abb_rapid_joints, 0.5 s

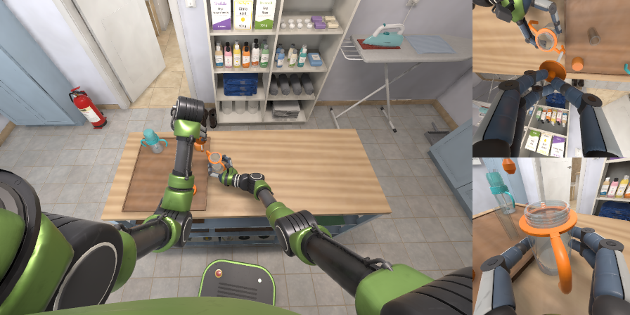R joints -27 24 32 101 -59 -27, 593 186 63, 70 68 -20, 70 -72 0, 51, tips 0 -34 145, 12 33 146, -12 34 146. L joints -1 15 112 -30 -106 -97, 591 237 258, 32 -21 -92, 5 98 -20, 0, tips 0 8 145, 12 -13 148, -12 -1 143. Torso joints 775. Base. Camera 104 12 907, 53 8 -84, 15 -99 0
T_ROB_R: MoveAbsJ [-26.7,24.0,32.5,100.5,-58.6,-26.6], vmax, fine, tool0;
T_ROB_R: g_MoveTo 51.2;
T_ROB_R: Set_thumb [0.0,-34.4,144.9];
T_ROB_R: Set_index [11.5,33.3,146.1];
T_ROB_R: Set_middle [-11.5,34.4,146.1];
T_ROB_L: MoveAbsJ [-1.0,15.2,111.5,-29.8,-106.2,-97.1], vmax, fine, tool0;
T_ROB_L: g_MoveTo 0.0;
T_ROB_L: Set_thumb [0.0,8.5,144.8];
T_ROB_L: Set_index [11.5,-13.1,147.7];
T_ROB_L: Set_middle [-11.5,-1.1,143.4];
Set_torso [775.3];
Set_base [0.0,0.0,0.0];

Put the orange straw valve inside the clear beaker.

T_ROB_R: MoveAbsJ [-26.7,23.9,32.6,100.5,-58.6,-26.6], vmax, fine, tool0;
T_ROB_R: g_MoveTo 36.3;
T_ROB_R: Set_thumb [0.0,-10.3,138.5];
T_ROB_R: Set_index [11.5,13.4,141.3];
T_ROB_R: Set_middle [-11.5,13.2,141.1];
T_ROB_L: MoveAbsJ [-6.0,11.3,103.6,-27.5,-95.1,-92.7], vmax, fine, tool0;
T_ROB_L: Set_thumb [0.0,-1.6,140.5];
T_ROB_L: Set_index [11.5,2.1,141.4];
T_ROB_L: Set_middle [-11.5,1.6,142.2];
